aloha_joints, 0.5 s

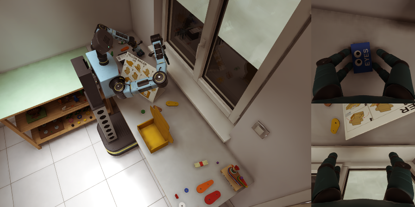R joints 104 27 -77 95 90 -102 -21, 492 -67 1112, 26 0 -97, 0 100 0, 112, tips 18 -66 132, 19 66 131, -19 67 131, -19 -66 131. L joints 88 70 -121 89 -109 36 -50, 529 441 772, 42 5 -91, 13 -99 0, 59, tips 19 38 131, 19 -37 131, -19 -32 130, -19 30 130. Torso joints 669. Base. Camera -123 -1056 2197, 27 49 -83, 87 -49 0
[1.531, 1.230, -2.103, 1.561, -1.905, 0.631, -0.875, 0.53, 0.019, 0.038, 0.131, 0.019, -0.037, 0.131, -0.019, -0.032, 0.130, -0.019, 0.030, 0.130, 1.822, 0.465, -1.347, 1.660, 1.577, -1.787, -0.372, 1.00, 0.018, -0.066, 0.132, 0.019, 0.066, 0.131, -0.019, 0.067, 0.131, -0.019, -0.066, 0.131, 0.669, 0.000, 0.000, 0.000]

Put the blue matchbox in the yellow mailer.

[1.505, 1.039, -2.047, 1.263, -1.507, 0.909, -1.118, 0.53, 0.019, 0.038, 0.131, 0.019, -0.038, 0.131, -0.019, -0.039, 0.131, -0.019, 0.038, 0.131, 1.822, 0.464, -1.348, 1.660, 1.577, -1.787, -0.371, 1.00, 0.018, -0.066, 0.132, 0.019, 0.066, 0.131, -0.019, 0.066, 0.131, -0.019, -0.066, 0.131, 0.669, 0.000, 0.000, 0.000]
